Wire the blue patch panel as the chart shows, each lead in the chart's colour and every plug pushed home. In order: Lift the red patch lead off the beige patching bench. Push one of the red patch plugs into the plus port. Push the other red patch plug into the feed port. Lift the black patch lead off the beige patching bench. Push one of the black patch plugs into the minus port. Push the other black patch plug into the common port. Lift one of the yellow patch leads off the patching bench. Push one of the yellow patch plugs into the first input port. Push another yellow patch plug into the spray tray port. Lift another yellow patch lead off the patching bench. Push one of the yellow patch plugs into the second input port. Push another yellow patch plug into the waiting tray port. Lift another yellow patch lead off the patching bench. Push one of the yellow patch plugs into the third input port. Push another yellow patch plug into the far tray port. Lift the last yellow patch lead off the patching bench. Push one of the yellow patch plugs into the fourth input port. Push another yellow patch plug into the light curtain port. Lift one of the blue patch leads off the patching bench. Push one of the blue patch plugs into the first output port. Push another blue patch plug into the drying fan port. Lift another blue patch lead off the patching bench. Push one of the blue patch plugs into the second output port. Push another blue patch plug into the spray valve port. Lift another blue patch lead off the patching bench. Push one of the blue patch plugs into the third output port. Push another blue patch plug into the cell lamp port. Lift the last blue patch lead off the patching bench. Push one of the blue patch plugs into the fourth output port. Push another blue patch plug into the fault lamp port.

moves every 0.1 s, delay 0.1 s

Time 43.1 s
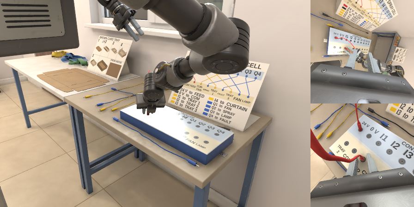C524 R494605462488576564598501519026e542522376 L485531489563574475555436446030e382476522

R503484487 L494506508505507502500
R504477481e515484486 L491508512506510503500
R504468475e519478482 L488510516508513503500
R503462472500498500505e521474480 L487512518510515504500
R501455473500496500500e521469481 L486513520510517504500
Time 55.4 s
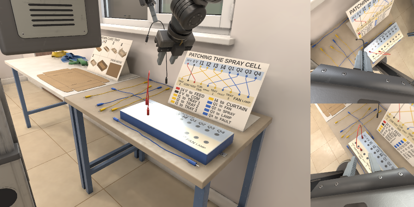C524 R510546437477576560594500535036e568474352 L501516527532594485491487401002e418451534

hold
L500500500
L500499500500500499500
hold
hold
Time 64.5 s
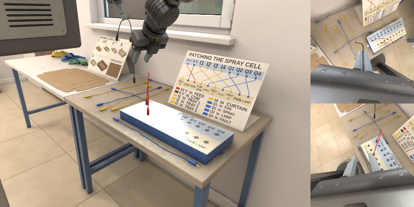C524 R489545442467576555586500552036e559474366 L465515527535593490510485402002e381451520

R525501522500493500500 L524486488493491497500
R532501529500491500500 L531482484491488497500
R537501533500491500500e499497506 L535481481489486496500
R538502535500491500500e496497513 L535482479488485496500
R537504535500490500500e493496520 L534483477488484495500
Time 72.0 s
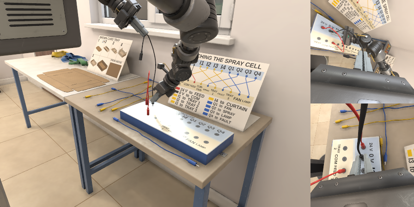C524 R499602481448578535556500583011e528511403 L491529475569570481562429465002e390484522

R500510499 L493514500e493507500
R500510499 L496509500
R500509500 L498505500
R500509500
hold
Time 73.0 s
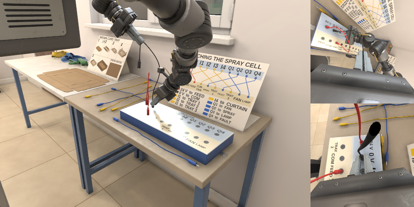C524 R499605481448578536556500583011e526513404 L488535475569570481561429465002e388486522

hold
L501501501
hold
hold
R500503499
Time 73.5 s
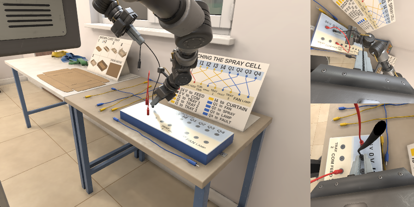C524 R499605481448578536556500583011e526513404 L488535476569570481561429465002e388486522

R500501499499500499515
hold
hold
hold
R500499500
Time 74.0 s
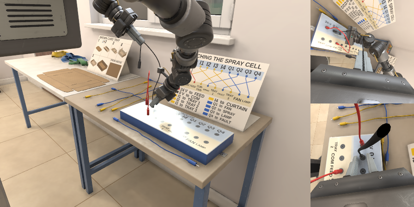C524 R499605481448578535556500583026e526513404 L488535476569570481562429465002e388486522

hold
hold
hold
R502497498
R505492496e510490496
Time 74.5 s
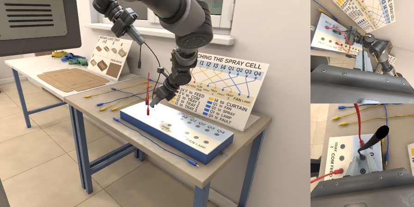C524 R499605481449578535556500583026e527513404 L488535476569570481561429465002e388486522

R511484493
R515477490500500500504
R520469486
R523464483500500500508
R524458483500501501500
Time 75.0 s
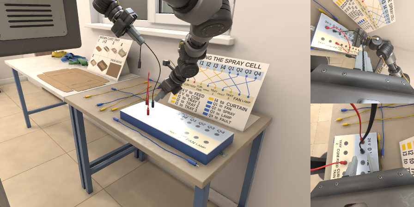C524 R506594476449579535556499583034e536505399 L488535476569570481561429465002e388486522

R524455484500503501500
R521451487500505501500e526466474
R516449489500507500500e523465476
R511447493500509500500e519466476
R507447494500512500505e517470475
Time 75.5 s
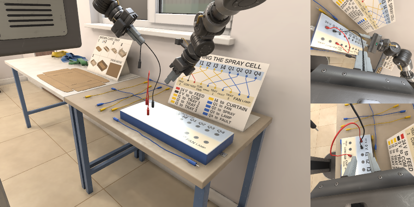C524 R517567469453578541565499576034e552485383 L488535476569570481561429465002e388486522

R502450494501514501500e515473474
R496454492501515501500
R487463488500516501497
R480471485500518501500
R472482482500519501500
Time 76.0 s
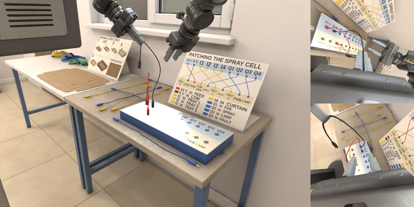C524 R514546464466578553583499555036e558474371 L488535476569570481561429465002e388486522

R467489480500519500500
R464494479500518500500e497492507
R463495481501518500500
R463497485501519501500
R464498492500519501500
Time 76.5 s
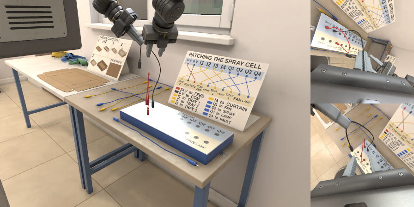C524 R498543455483577561596499528036e557471373 L488535476569570481562429465002e388487522

R469499500500517501500
R473499505500514500500
R481499507500511500500
R488499506500507500500
R495500503500504500500
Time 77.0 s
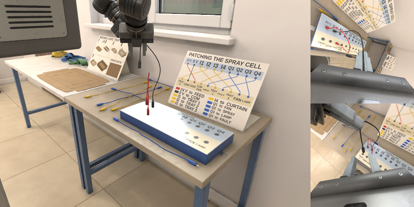C524 R485542456498576564600500503036e543463395 L488535476569569481561429465002e388487522

hold
hold
hold
hold
R500501502498500501500
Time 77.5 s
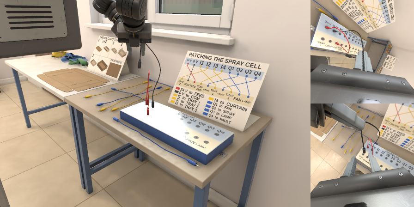C524 R484542456499576564600500501036e540462399 L488535476569570481561429465002e388487522

R502502503496500502500
R503504506494500503500
R505507508492500504500
R504510511490500504500
R504513512490500504500
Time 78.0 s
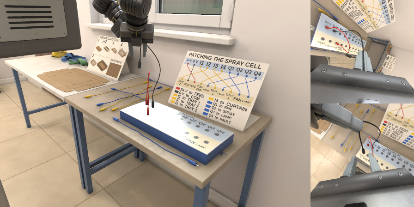C524 R485544459496582557600505501036e541463398 L488535476569570481562429465002e388487522

R502515512493500503500e497509506
R501517512496500502500e497511506
R500516510e496512507
R499515507e497512505
R499510506
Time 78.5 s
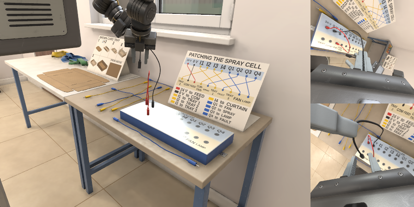C524 R486553465493587549600508500036e539469401 L488535476569570481562429465002e388486522

R499507504
hold
R500501500
hold
hold
R500500500500500500464
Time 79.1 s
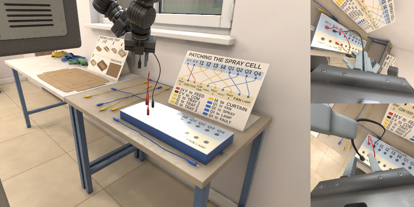C524 R486555466493587549600508500036e539470401 L488535476569570481561429465002e388486522

hold
hold
hold
hold
hold
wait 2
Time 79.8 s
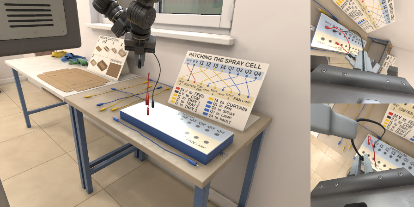C524 R486555467493587549600508500010e539470401 L488535476569570481561429465002e388486522

L500500500500500500528
hold
hold
hold
hold
hold
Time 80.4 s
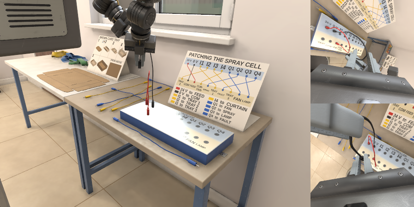C524 R486555467493587549600508500010e539470401 L488535476569570481561429465030e388486522

hold
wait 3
L499499499
hold
L499499499
hold
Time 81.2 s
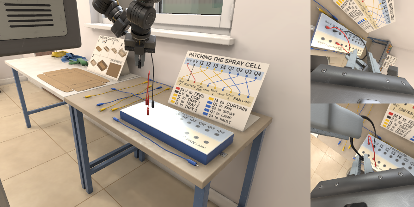C524 R486555467493587549600508500010e539470401 L488535476569570481561429465030e388486522

hold
hold
R496501495 L498497502501502500500
R490502490501500500500 L497493505502504501500
R482506482502500499500 L498488512504507501500
R476512477503500498500 L500485518505509502500
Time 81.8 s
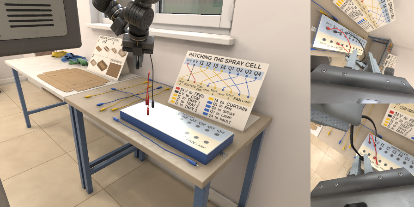C524 R482556463493586550600508500010e538472402 L487532478568571480560431460030e387484523

R473522475505500498500 L502484522505510502500
R475532478506500498500e486531513 L505486523505510502500
R482542485506500497500 L505491518503508501500
R490549492507500497500 L504495510502505501500
R498552499506500498500e505560482 L502498505
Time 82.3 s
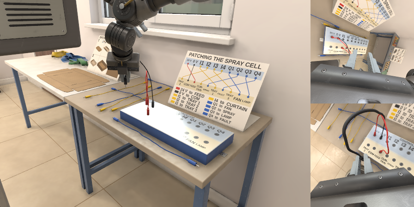C524 R472571454496582557600504501010e533483407 L489527487563574475555435447030e387478523

R506549505506500498500e507550477 L502499501
R513541512505500498500
R517532517504500498500
R521523522
R524517525e502502497
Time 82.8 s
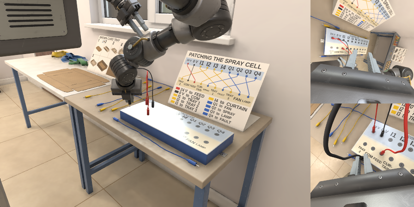C524 R476592459500577564600500501010e535506399 L489526488562574475555436446030e387477523

R523511524e502498499
R520508520e502503496
R514505514e502508493
R509503509e502508493
R505501504
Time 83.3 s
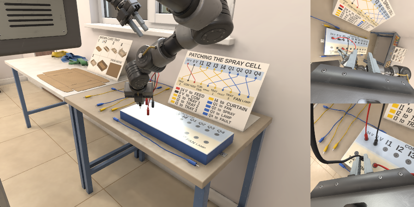C524 R486597469499577564600500501010e536508397 L489526488562574475555436447030e387477523

R502501501
hold
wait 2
R500501500501500500500
R500502500
R500505500
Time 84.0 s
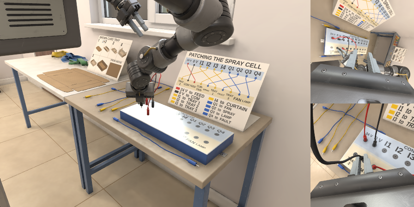C524 R487598470499577564600500501010e536510396 L489527488562574475555436447030e387477523

R500507500
R500509499
R500510499
R500511499
R500510500
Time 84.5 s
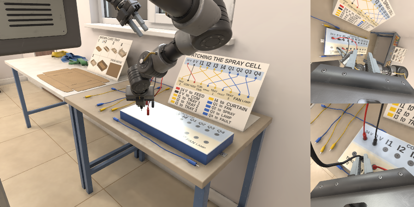C524 R487602469499576565600500501010e535513395 L489526488562574475555436447030e387477523

R500510500
R500510500
R500509500500500500500e497503502
R500508500
hold
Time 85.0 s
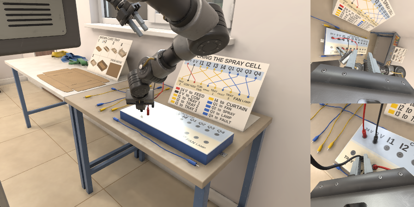C524 R487605469500576565600500501010e534515395 L489526487562574475555436446030e387477523

hold
R500503500
R500502500499500500516
R500501500
hold
hold
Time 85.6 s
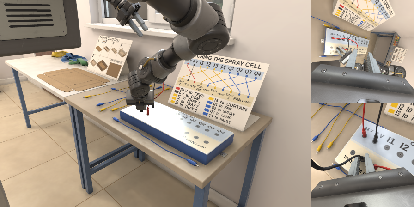C524 R487606469500576565600500501024e534515395 L489527488562574475555436447030e387477523

hold
hold
hold
R500497497 L498502500501502500500
R500493493 L495504501502504501500
R501486488 L491506503504507501500
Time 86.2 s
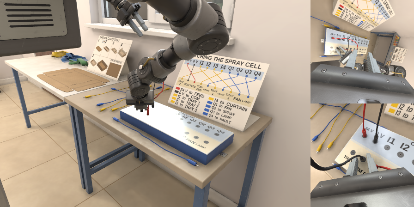C524 R487605469500576565600500501026e534515395 L489527488562574475554436446030e387477523

R501479483 L488508504506510502500
R500472477500499500500e517481490 L484511505508513503500
R500467473e520477488 L482513506509515503500
R502462471500497500500e522473485 L481514507509515503500
R502460471500494500505e523468484 L480514507510515503500
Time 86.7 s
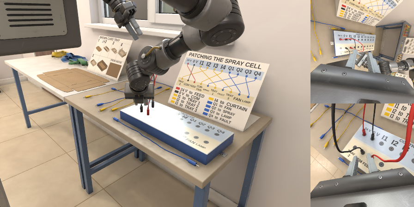C524 R487593459499576565600500502026e541507390 L483531490554579472545445430030e385476523

R504457473500491500500e523463482 L481514507510516504500
R505456474500488500500e522459479 L481514507509516504500
R507454476500485500500 L481514507509516504500
R507454477499483500500 L481514507509515503500
R507453477499482500500 L480514508510516503500
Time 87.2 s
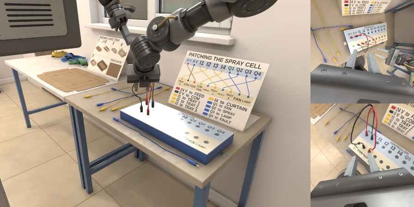C524 R489572446488576564598499518031e553489380 L473539494542587473525460412030e383474523

R507454478499482500504 L480513508510516504500
R507458480500484500500e511457466 L480513508510516504500
R506465483500486500500 L481514508509515504500
R504475488499489501500 L481514508509515503500
R503483493499493501500 L481513509509515503504
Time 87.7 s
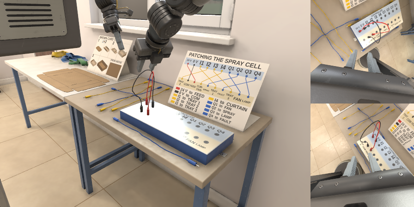C524 R493549434470576557588499547035e560465361 L462547498528594479499478402030e383473523

R502492497 L481514509510516503500e499495500
R500497499500499500500 L482514509510516504500
L484512507509514504497
R500500500 L486510506507512503500
L489507505505509502500
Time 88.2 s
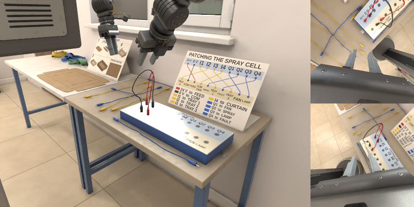C524 R493545433467576555586500551035e560463359 L453553502518598488473493404031e383472523

L492505503503506501500
L496502501
hold
hold
B501500500
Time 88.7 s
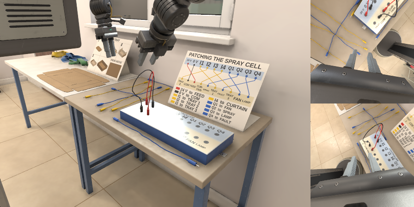C524 R493545433467576555586500551035e560463359 L450555503516598490466496406031e382472523

B509500497
B523500491
B538499484
L505503504500500501500 B550499477
R506503503 B556498475
